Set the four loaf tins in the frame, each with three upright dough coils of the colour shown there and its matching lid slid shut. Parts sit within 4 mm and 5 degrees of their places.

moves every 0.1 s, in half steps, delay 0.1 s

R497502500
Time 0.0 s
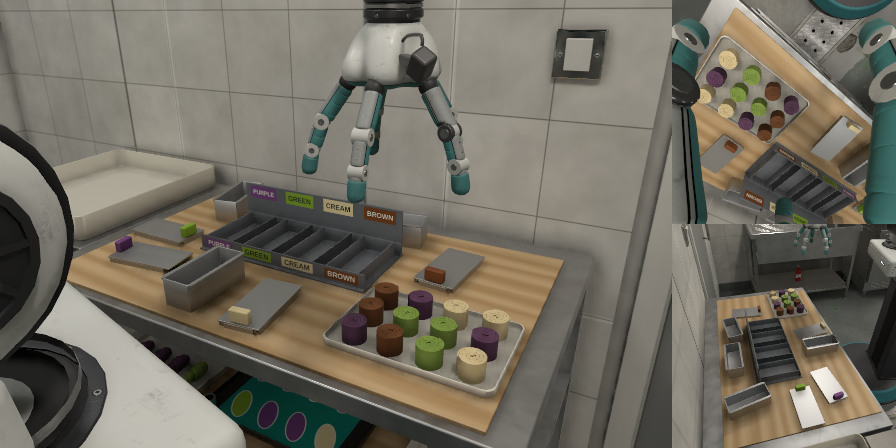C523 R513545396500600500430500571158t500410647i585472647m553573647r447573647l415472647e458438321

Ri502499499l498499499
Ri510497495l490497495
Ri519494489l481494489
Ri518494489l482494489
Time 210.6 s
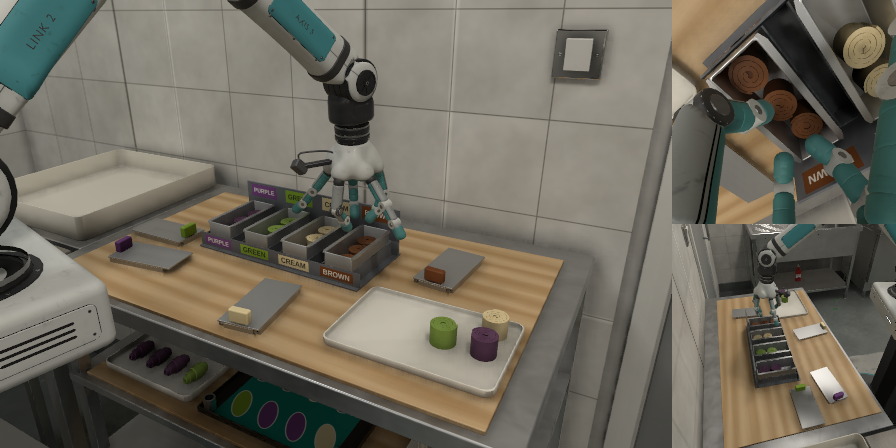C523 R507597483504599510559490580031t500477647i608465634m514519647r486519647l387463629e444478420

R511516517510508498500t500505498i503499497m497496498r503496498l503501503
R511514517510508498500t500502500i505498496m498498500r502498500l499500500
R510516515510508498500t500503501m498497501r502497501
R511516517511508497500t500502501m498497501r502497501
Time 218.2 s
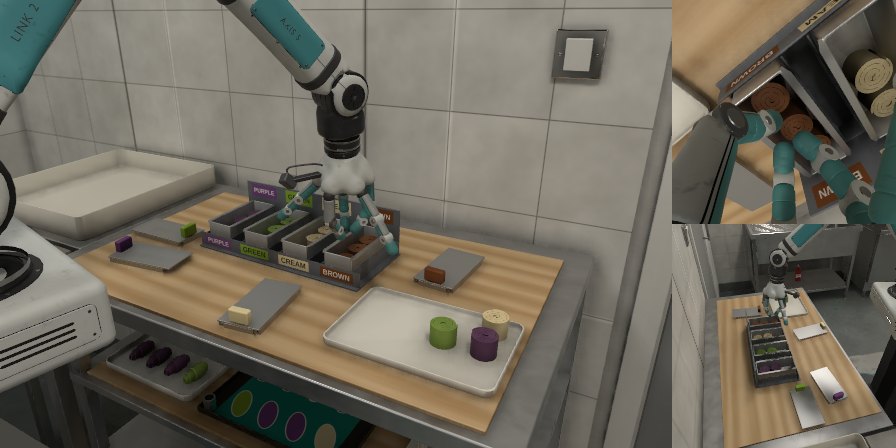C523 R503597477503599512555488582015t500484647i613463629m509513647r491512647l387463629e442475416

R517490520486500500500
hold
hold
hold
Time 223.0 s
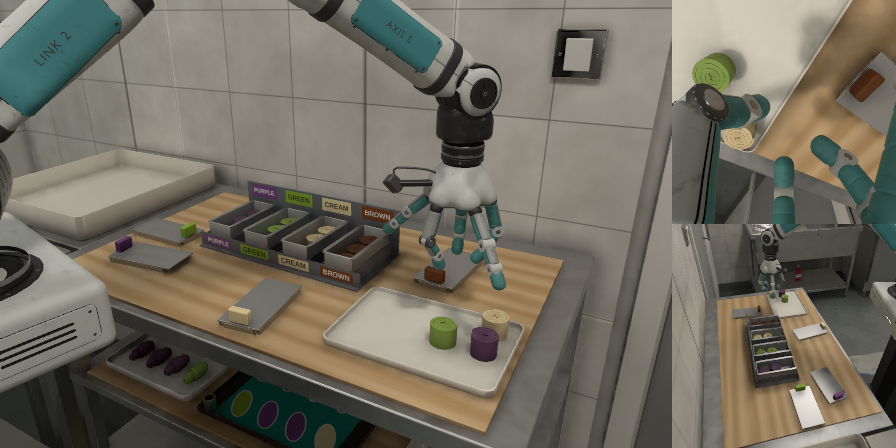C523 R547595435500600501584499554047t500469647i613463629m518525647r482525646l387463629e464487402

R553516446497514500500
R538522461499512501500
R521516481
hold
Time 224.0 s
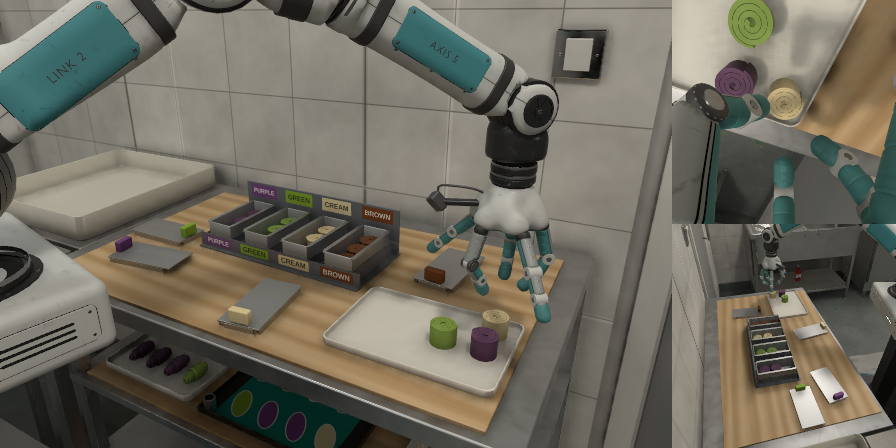C523 R556598425499600500589501545047t500469647i613463629m518525647r482525646l387463629e470493399

hold
hold
hold
R503528500
R501552501
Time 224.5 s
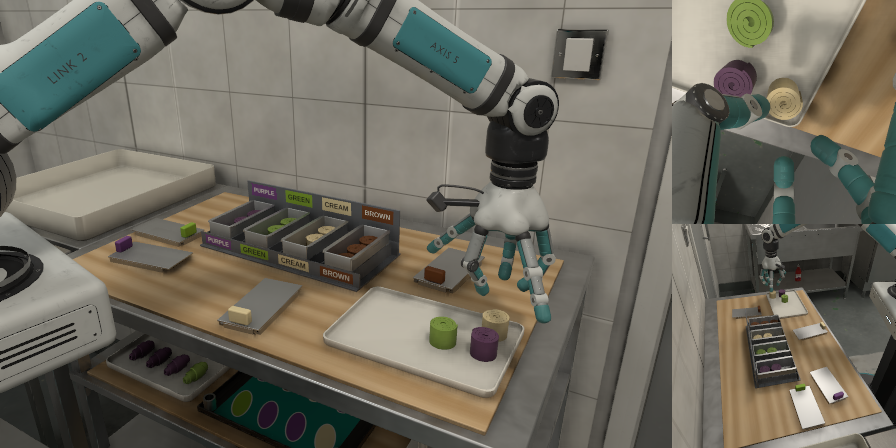C523 R557598425500600500589500545047t500469647i613463629m518525647r482525646l387463629e470494399

R501562501500500500500
R501556501t500503500m499499500r501499500
R503544500t500506500m497496500r503496500
R503530500
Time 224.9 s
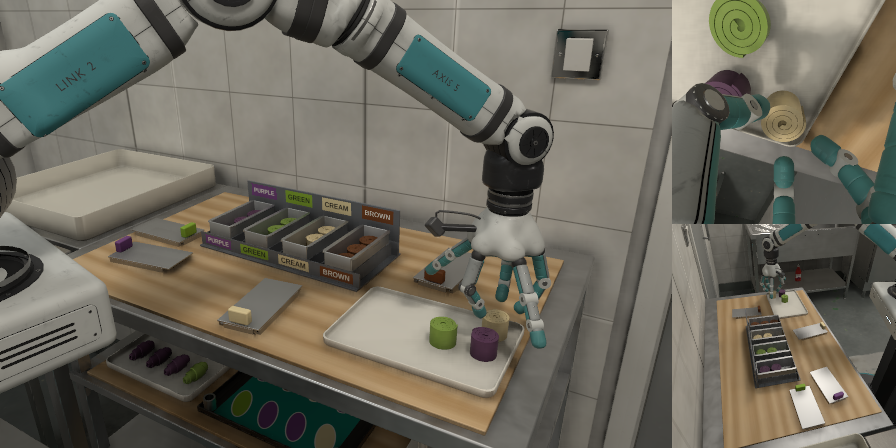C523 R556610425499600500589500545045t500470647i613463629m518525647r482525646l387463629e473499400

R503516500t500506500m497496500r503496500
R503508500t500506500m497496500r503496500
Rt500501500m499499500r500499500
Rt500504497i498501502m498497498r502497498l502501502
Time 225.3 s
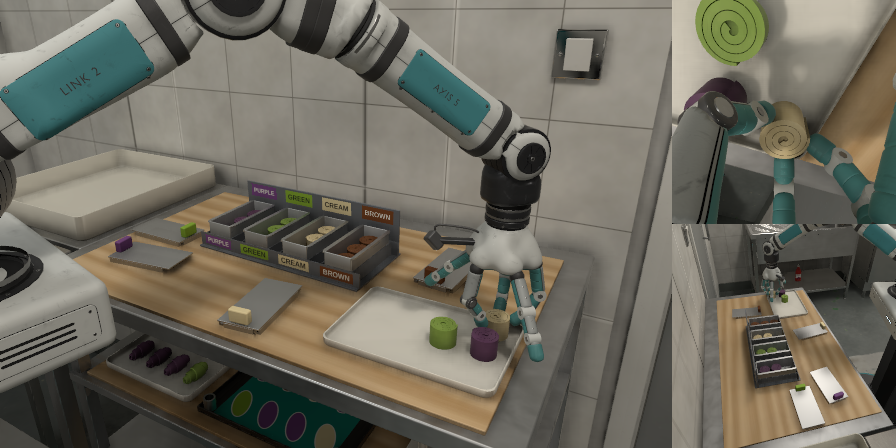C523 R556613425500600500589500545036t500476648i613463629m516521647r484522647l387463629e474499400

Rt500506496i494502505m497496497r503496497l506502505
Rr503497498
R503500500t500506498i494502505m497495498r503496499l506502505
R503482500i494502505l506502505
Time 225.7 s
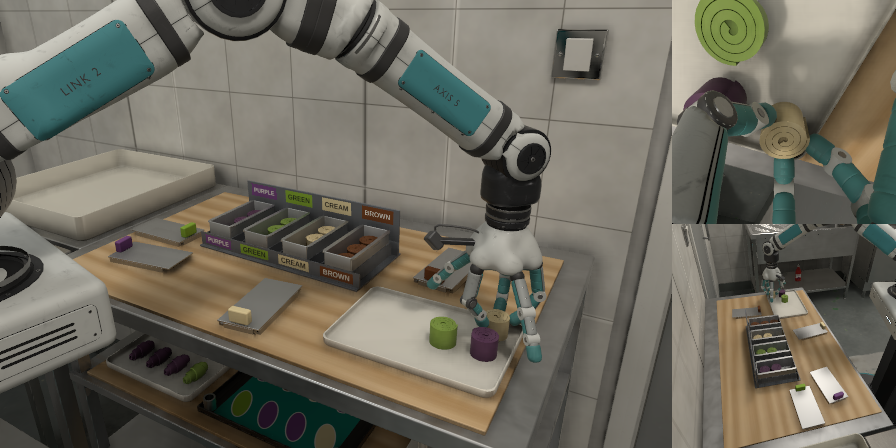C523 R556613425500600500589500545034t500477646i607465634m515521646r485521646l393465634e474499400

R503462500i494502505l506502505
R501444501500498500500i494502504r503496498l506502504
R494434506499496501500i494502504m497496498l506502504
R476436516496492501500
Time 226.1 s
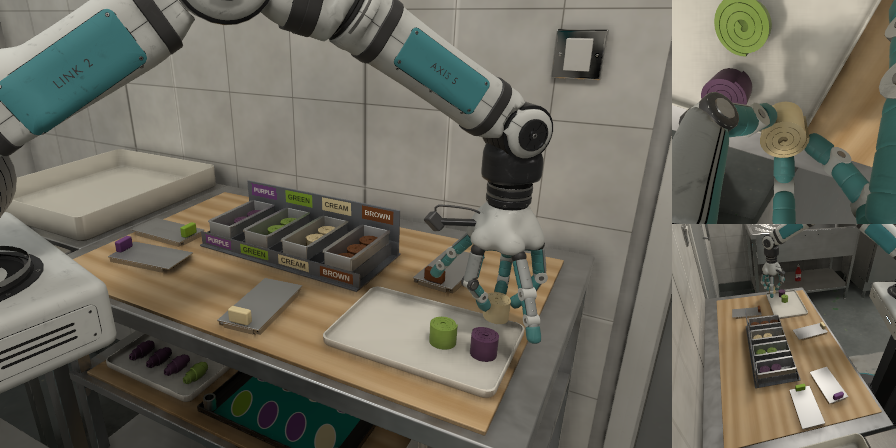C523 R556602425500600500589500546032t500477646i600468640m515520646r486520646l400467640e470494400

R455448526494490503500i495501503l505502503
R434468539494488506500
R420484548493486507500
R411496550494486506500i498501501l502501501
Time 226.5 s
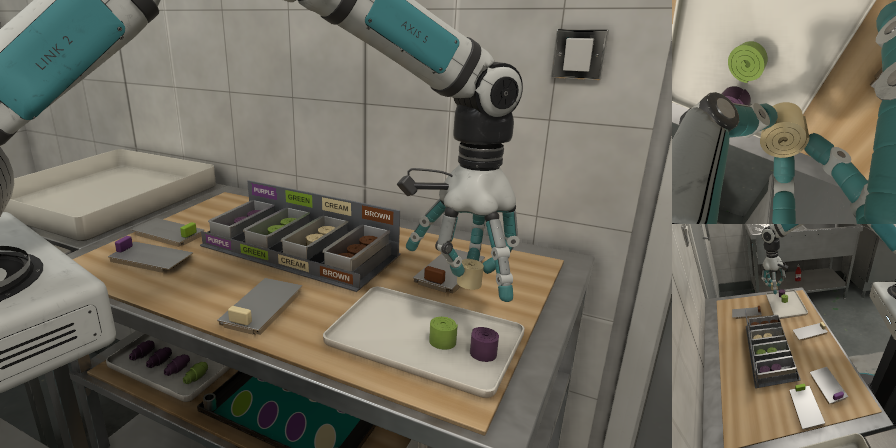C523 R542593433497600495584505554032t500478646i595469642m515520646r486520646l405469642e461484403

R409500550494486506500
R410502549494486506500
R411502550494486506500
R410502552494486509500
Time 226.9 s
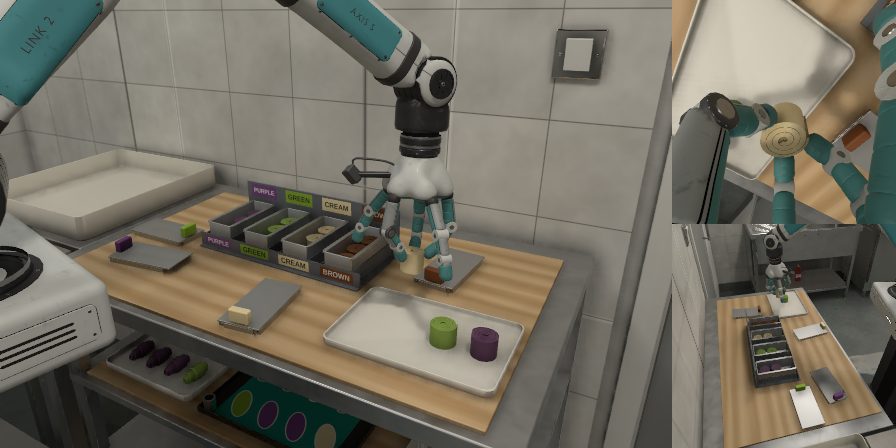C523 R522593444495599491578510562032t500478646i594470643m515520646r486520646l406470643e451477408

R409502553494486509500
R410502552496486507500
R410502552496486507500
R411502553496486507500
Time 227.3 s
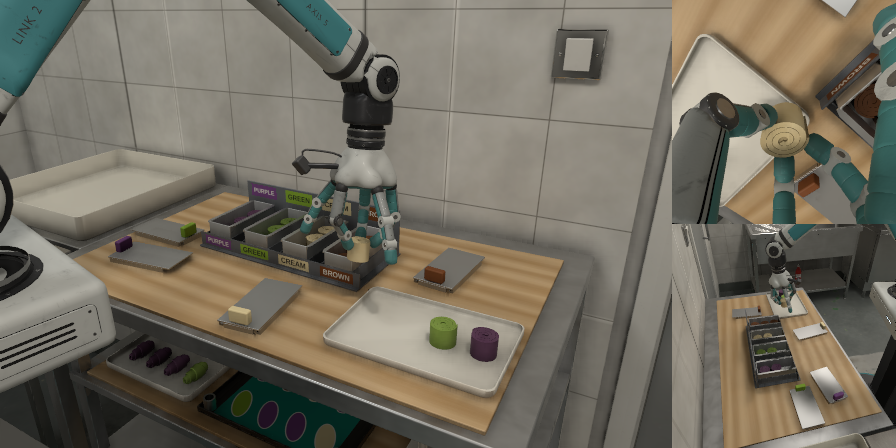C523 R502593455492599486570516570031t500478646i594470643m515520646r486520646l406470643e442473412

R413502555494486509500
R419502560494486509500
R429502570497486509500i499500500m496497498
R453502580497486509500
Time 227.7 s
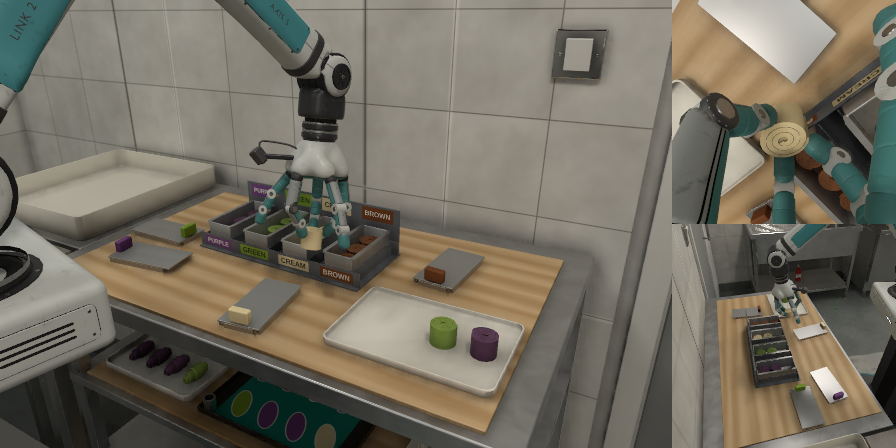C523 R484593469488598482561522576031t500478646i593470643m514520646r486520646l406470643e436473419

R478502585496488507500
R502508581496490507500
R515514571499490507500
R516528546
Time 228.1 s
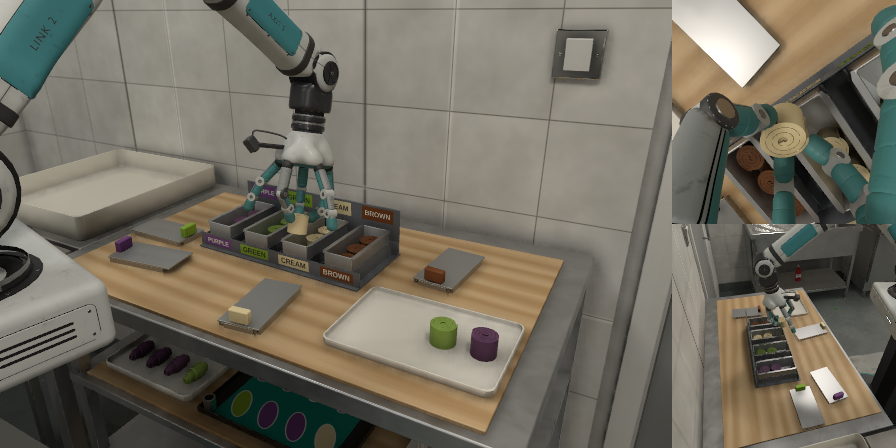C523 R482594485485596478554527580031t500478646i593470643m514520646r486520646l406470643e439482429

R510540524
R504542504
R503536497
R501520496m498497499r503497498
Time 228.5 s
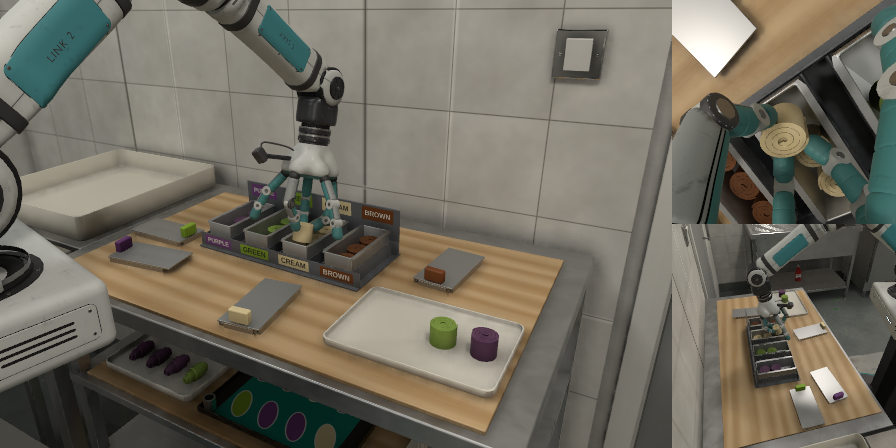C523 R482602488485596478553527580031t500478646i593470643m514520646r486520646l406470643e441487433

R501508499
hold
hold
hold
hold
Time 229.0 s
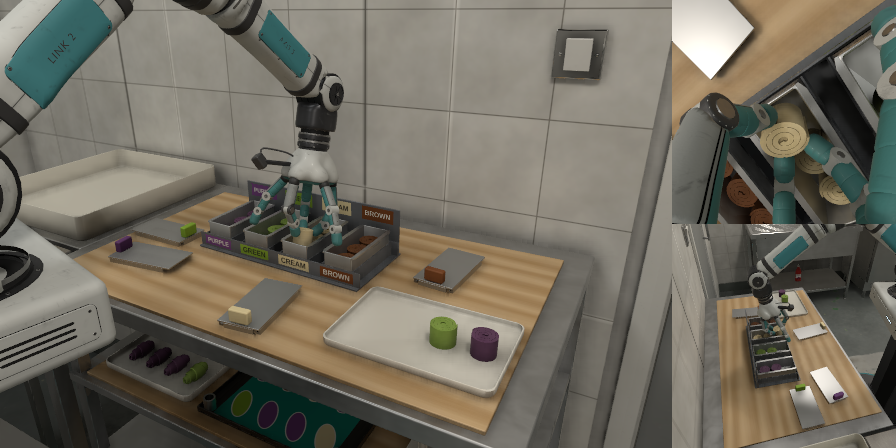C523 R482603488485596478553527581031t500478646i593470643m514520646r486520646l406470643e441487433

hold
R503500497
hold
R503500500
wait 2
R501506499
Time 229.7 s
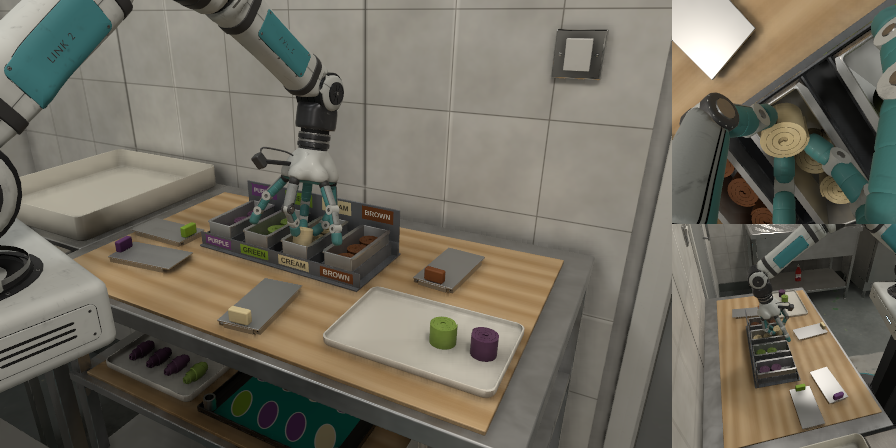C523 R482603488485596478553527581031t500478646i593470643m514520646r486520646l406470643e441487433

R500510497
hold
R503506500t500503499r502498499
Rt500501500m499499500r501499500
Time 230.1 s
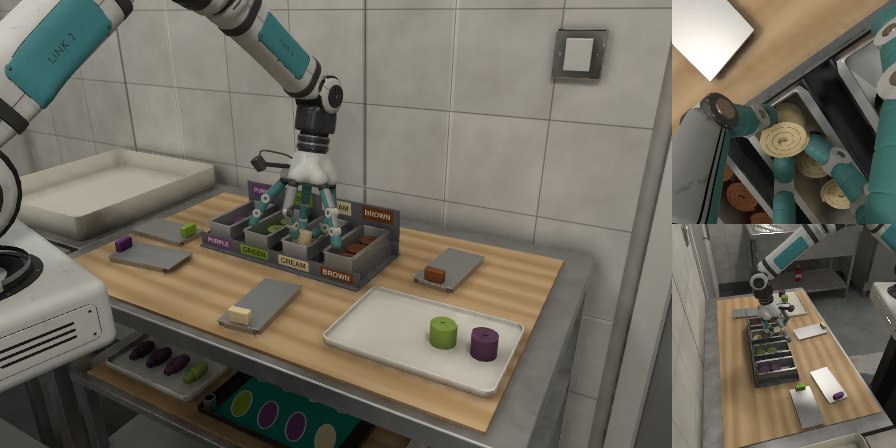C523 R482604488485596478553527581032t500478646i593470643m514520646r486520646l406470643e441487433

Rt500499500m500501500r500501500
Rr500501500
Rm501501500r499501500
Rt500499500
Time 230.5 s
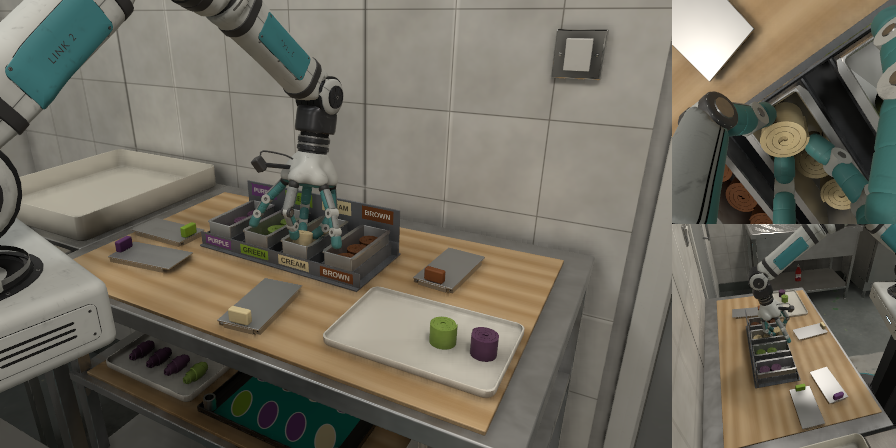C523 R482604488485596478553527581035t500476647i593470643m515521647r485521646l406470643e441487434

Rt500497500m502502500r498502500
hold
Rt500497500i508497495m501501500r499501500l492497495
Rt500498500i512496493l488496492
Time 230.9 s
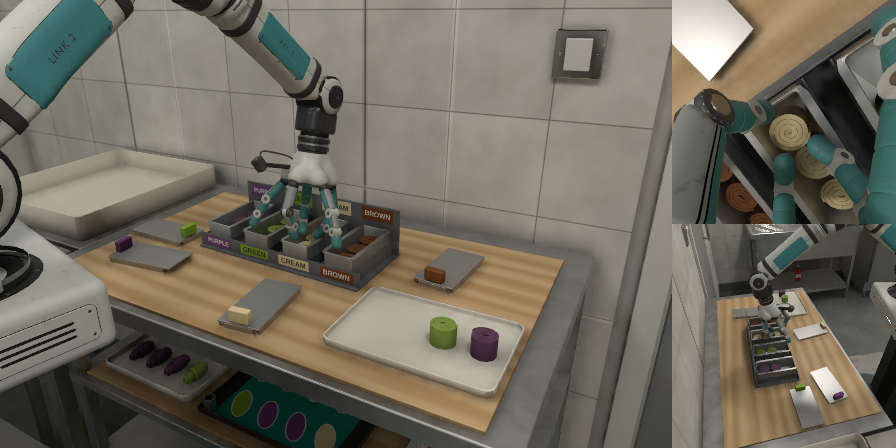C523 R482604488485596478553527581040t500473647i594469642m517523647r484523646l405469642e441487434

Rt500498500i512496492l487496491
R503496500t500498500i510497492m500501500r499501500l490497492
R503488500i509497493l492497494
R503480500i506498495
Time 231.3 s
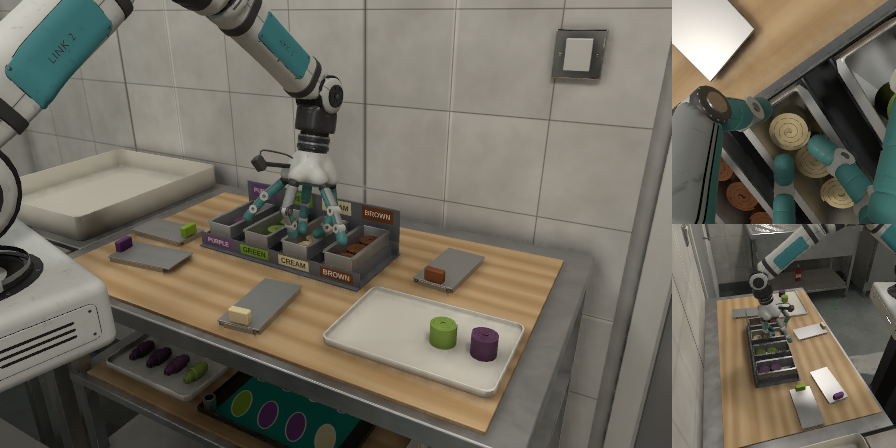C523 R482603488485596478553527581042t500471647i609464632m517524647r483524646l391465632e441487433

R503476500501500499500i504499497l497499497
R506478506510500493500
R510480513518500487500
R513482515522500486500
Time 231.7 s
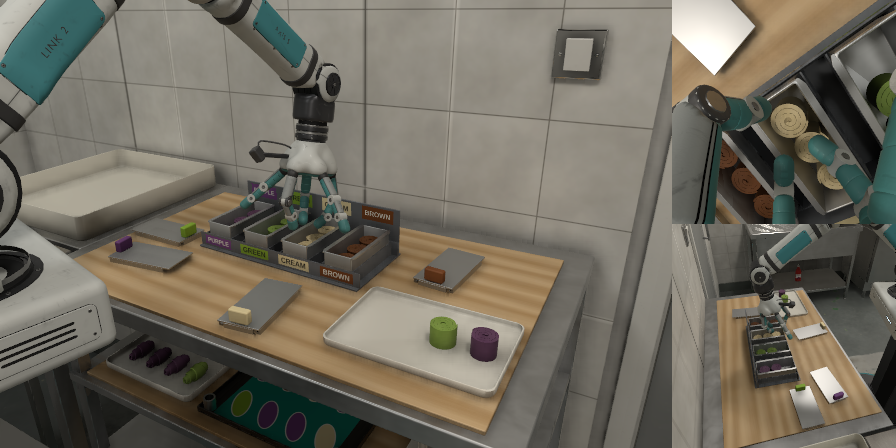C523 R483598489490598485554518582043t500471647i613463629m517524647r483524646l388464629e438482430

R513484515524500484500
R513486515525500486500
R511490514522500486500
R509496508514500491500
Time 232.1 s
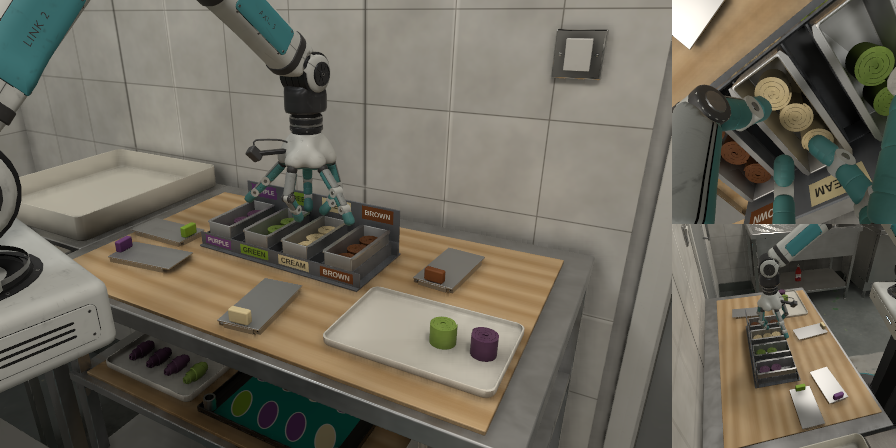C523 R486595493501600502555498583043t500471647i613463629m517524647r483524646l388464629e434476424

hold
hold
hold
R506506500501494499500t500502500m499498500r501499500
